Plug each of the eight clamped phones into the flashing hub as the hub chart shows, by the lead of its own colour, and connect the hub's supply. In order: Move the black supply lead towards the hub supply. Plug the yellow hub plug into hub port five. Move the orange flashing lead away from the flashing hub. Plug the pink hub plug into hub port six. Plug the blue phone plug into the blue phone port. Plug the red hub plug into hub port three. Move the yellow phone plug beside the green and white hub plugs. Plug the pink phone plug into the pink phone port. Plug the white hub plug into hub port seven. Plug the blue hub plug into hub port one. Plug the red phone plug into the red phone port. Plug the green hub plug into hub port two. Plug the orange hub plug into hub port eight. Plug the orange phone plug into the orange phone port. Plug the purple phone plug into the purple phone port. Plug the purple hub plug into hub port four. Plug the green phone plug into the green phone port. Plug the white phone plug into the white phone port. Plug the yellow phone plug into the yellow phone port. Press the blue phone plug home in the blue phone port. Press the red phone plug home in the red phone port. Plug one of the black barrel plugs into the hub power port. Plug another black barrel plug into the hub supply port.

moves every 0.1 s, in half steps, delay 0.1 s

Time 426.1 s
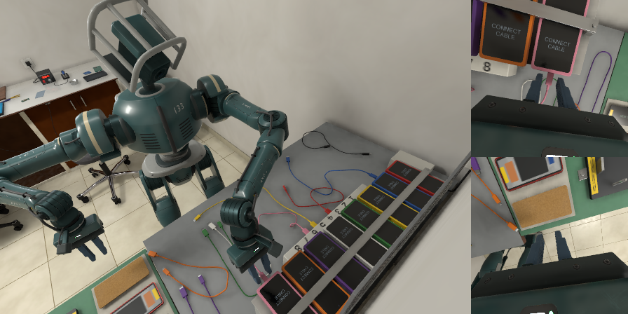C541 R375665335510598486417501444023e299610371 L496664316521594472420500440028e515605400

L473458535500520500500
L463468549500540500500
L463490553500558500500
L462512552501572502500e546506544
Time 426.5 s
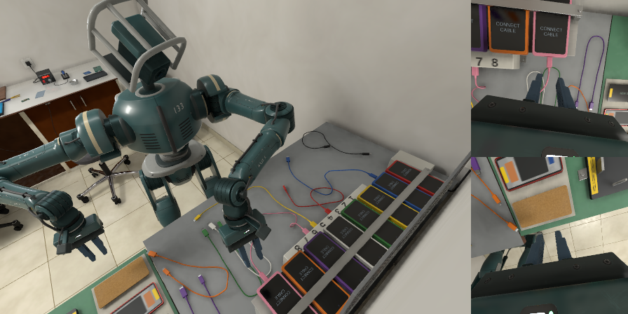C541 R375665335511598486417501444023e299610371 L490656324516593468410500457028e520601405

L464522548503578501500e539510541
L467522544503580501500e530514535
L469522540501580502500e525518531
Re500496500 L472516538500580500500
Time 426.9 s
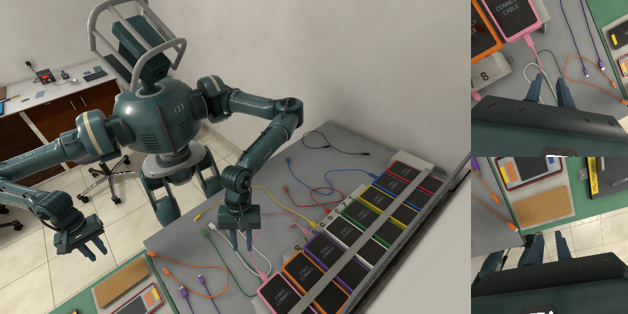C541 R375665335511598486417501444023e299611371 L483660334495594466401500514028e529603413

L472516538500582500500
L472518538500582500500
L472522538502582499500
L471518536502584499500
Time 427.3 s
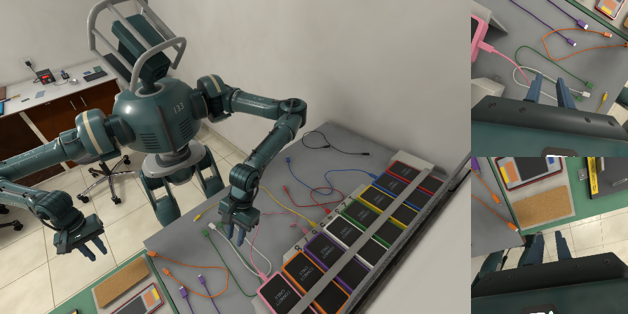C541 R375665335510598486417501444023e299610371 L477664342477594474426500568028e533607418

L471516536500584500500
L472516538500582500500
L472518540502582499500
L471518539500582500500
